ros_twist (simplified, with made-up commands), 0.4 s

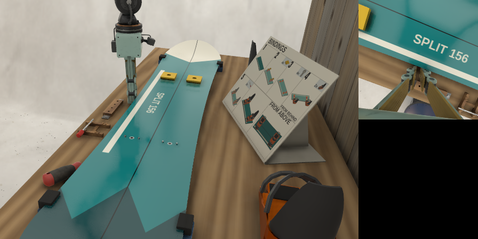R 325 -775 -7, 1 -5 -100, -98 -22 0, 12. Base. Camera -760 -1088 483, 88 11 -46, 15 -99 7

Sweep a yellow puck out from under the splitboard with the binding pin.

twist: {linear: {x: 0.009, y: 0.002, z: 0.000}, angular: {x: 0.00, y: 0.00, z: 0.07}}
gripper: {position: 0.000}
cmd_vel: {linear: {x: 0.000, y: 0.000}, angular: {z: 0.000}}
